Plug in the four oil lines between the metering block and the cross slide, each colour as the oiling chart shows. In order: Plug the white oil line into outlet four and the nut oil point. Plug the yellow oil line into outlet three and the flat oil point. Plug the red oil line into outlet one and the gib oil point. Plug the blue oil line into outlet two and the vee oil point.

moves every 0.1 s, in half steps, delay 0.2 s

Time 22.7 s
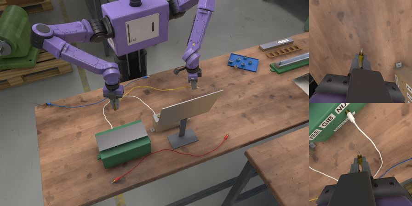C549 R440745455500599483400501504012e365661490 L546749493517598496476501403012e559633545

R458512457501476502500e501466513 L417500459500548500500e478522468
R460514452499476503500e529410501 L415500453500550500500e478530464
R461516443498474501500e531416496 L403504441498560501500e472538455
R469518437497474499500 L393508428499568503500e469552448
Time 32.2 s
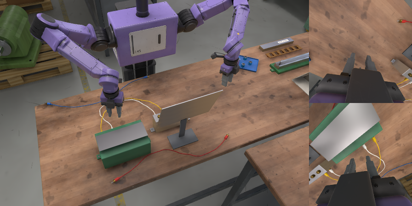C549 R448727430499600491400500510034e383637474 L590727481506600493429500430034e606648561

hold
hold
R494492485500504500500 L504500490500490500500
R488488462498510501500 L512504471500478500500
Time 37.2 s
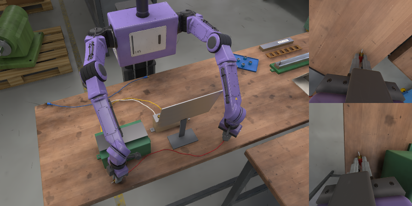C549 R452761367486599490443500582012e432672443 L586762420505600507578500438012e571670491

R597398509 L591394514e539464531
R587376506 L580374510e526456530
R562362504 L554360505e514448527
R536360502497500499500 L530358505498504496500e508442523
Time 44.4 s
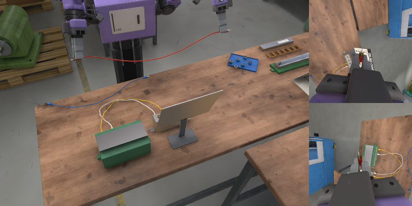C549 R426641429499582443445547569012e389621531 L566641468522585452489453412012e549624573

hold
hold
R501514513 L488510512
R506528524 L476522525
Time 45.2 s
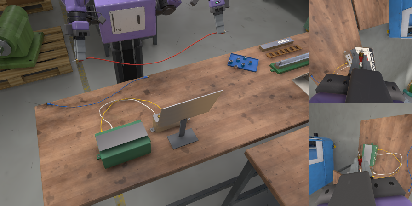C549 R427646433499582443443547568012e384619535 L562645472522585452488453413012e551622581

R517626556513458514500e441512505 L425620558520538496500e553528538
R521634554513454516500e446520495 L425630553520540496500e570550516
R524638551514452518500e458524483 L425634545520540496500e565554499
R526642546514452518500e467528473 L430638536520540496500e548546486
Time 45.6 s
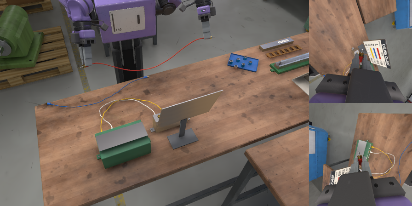C549 R429664442504585448428539557012e375620537 L550662482516588456471461413012e559625588

R527644538513452516500e478532464 L434640528522540495500e528534475
R527646532513452516500e489536455 L437642520522540495500e517530463
R526646526513450516500e500542448 L439644510520542496500e509530450
R529646518514450518500e511548439 L443646504520542496500e500528439
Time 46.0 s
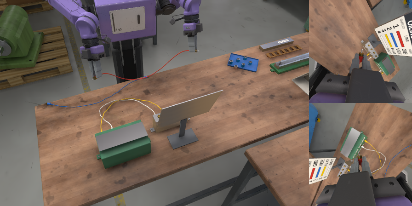C549 R434691450509590458409526534012e371626531 L537688489509593465447474419012e565632585

R533644510513450516500e521554432 L450648495520542496500
R536644502513450516500e532560428 L453648487519540494500
R536644493511450517500e541570426 L458646477519540494500
R539640484511450517500e551580426 L462644466519540494500
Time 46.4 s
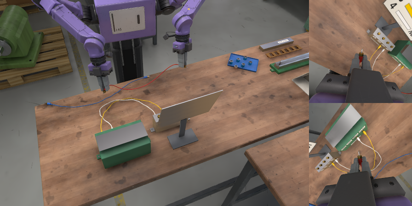C549 R439713452511594467402515511012e374634520 L529710489505596473430484430012e565637573

R540634470511452517500e559590429 L470640454518540497500
R541622459511454515500e566594435 L478632444518540497500
R538602451510460513500e566592446 L492614434516536496500
R534580447507468512500e563586458 L501592430514532496500
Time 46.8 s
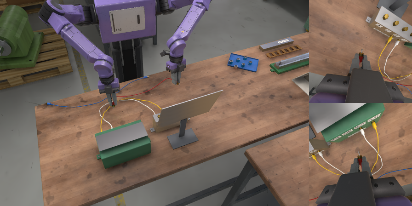C549 R446739448509597479402504479012e383649508 L522738482503599486413495450012e560649555

R528554447505478507500 L509564433507522497500
R523534451502488504500 L513538438504512498500
R517516458 L516518450
R515506468 L514506461
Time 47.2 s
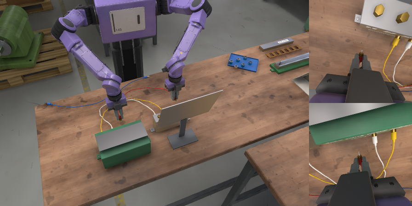C549 R451751439507599484407500464012e393662502 L523752471503600492407500464012e553661544

R509500479 L510500478
L504498490
hold
hold
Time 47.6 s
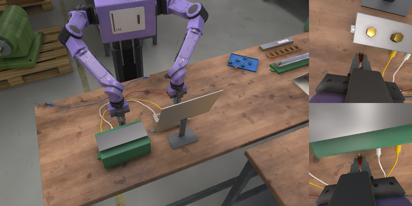C549 R453752435506598484407500463012e397666501 L524753466503600492407500464012e551664541

hold
hold
hold
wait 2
R498500501 L502498495
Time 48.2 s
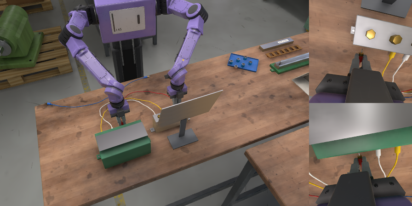C549 R453752435506598483407500464012e397666501 L524752465503600492407500464012e551664541

R497500499 L502498488
R498500496 L504498483
R500500496 L505500481
R503500492 L506500482
R505500491 L505500485
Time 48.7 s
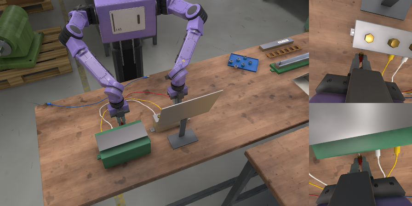C549 R453752434506598483407500464012e397666501 L525752463503600492407500464012e549665540

R506500489 L505500487497500499500
R505500487 L505500487
hold
hold
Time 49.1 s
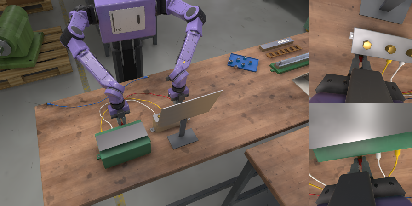C549 R454752433506598484407500464012e399668501 L526752461503600492407500464012e548666539

hold
hold
R503502492 L505500491
R506502482498502501500 L507502482497500499500
R512504471497502499500 L511504469
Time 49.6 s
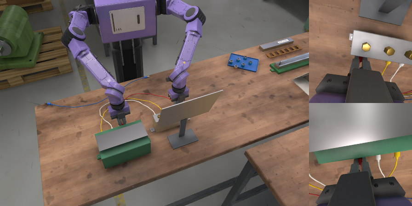C549 R454752432507598483407500464012e399668501 L526752460503600491407500464012e548667539

R515504463 L515504463
R513506469497500499500 L513504469497500499500
hold
R511506469
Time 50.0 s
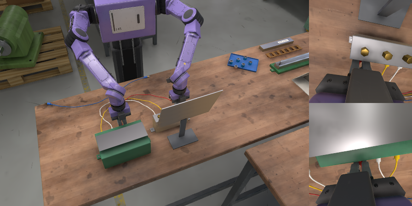C549 R454752430506599484407500464012e404673501 L527752458503600492406500465012e545670537

hold
hold
R505504485497500499500 L505502485497498499500
R499500498499500498500 L499500498498498501500
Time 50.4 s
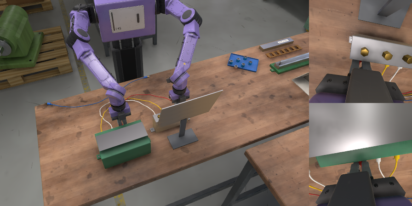C549 R454752430506599484407499464012e404673501 L527752458503600492406500465012e544670537

R498500501 L498500501e518484512
L501500502498500501500
R500500500
hold
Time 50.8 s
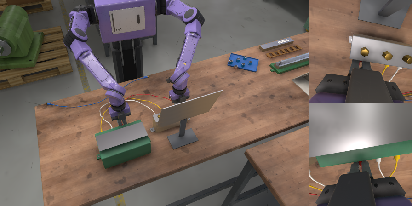C549 R455752430506599484407500464012e401669500 L527752458503600492407500464012e547668538

hold
R500500500500500500522 L502500499500500500522
hold
hold
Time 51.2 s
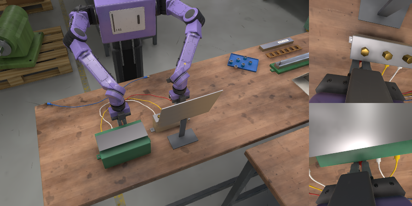C549 R454752430506598484407500464027e401669501 L527752458503600491407500464021e547668538

hold
R498498501 L498496501
R496482506 L498486505
R491462515 L496474510
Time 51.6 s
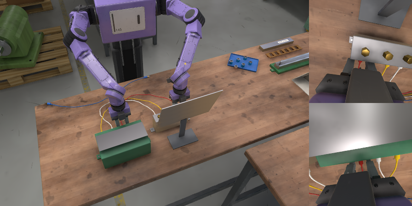C549 R454752431506598484407500464034e401669501 L527752458503600491407500464034e547668538

R476446530e453450507 L490460524500498500500
R460444543500504500500e436438514 L484454535500496500500
R447452549500516500500e432438518 L480460541500490500500
R437466546500530500500e438440524 L477470542503482501500
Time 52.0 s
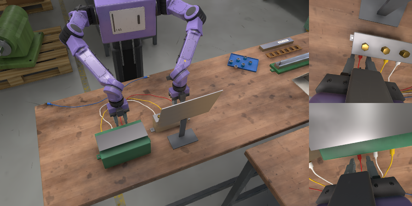C549 R451745434506598484406500465034e395662502 L525747461503600491407500464034e549663541

R421476549501548502500e438440528 L473482548503472503500
R403482552503560501500 L467486560503462503500
R386484555503570501500 L458490574502454504500e507450527
R377486558500574500500 L450492586502448504500e504448529
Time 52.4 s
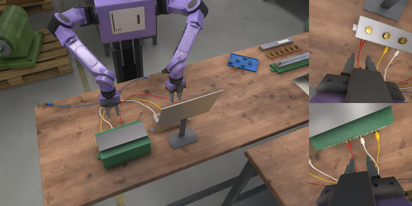C549 R439740443502598482401500487034e383651507 L521743469503600493413499451034e551656544

R372490556500574500500 L445496591502444506500e499450529
R371492555500574500500 L445500591502444506500e489448524
R372498552503574501500 L445504591504444505500e482448523
R371500550503576501500 L444506589504444505500e475450519
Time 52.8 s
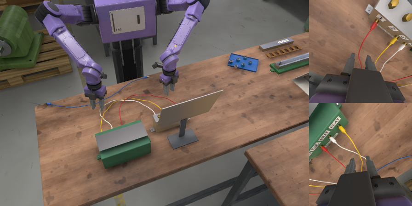C549 R418738452495598483404501529034e371642515 L512742484502600494433497426034e550647549

R371504550501576502500 L444506589504444505500e471450519
R371506548501576502500 L444506589502442506500e466452517
R371508548501574502500 L444508589502444506500e459452517
R370510546501574502500 L442510588502444506500e452454514
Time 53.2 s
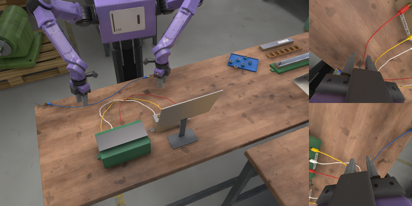C549 R396738461489598487426501567034e362636525 L503743499501600496461497408034e546638552

R370514546501574502500 L442514588504444505500e438454513
R370518546501576502500 L442516588504444505500e416448518
R372522546501576502500 L444516584504444505500e396446522
R373526545501574502500 L447518581502446506500e385448527
